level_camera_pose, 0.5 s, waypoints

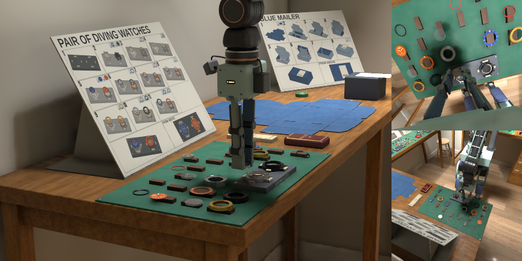R 84 339 1222, 0 100 0, 50 0 87, 26. Base. Camera 399, 0 23 97, 100 2 0
R521585556500600500550500587026 B500500500

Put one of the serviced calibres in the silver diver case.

R527588555501600500551499586022
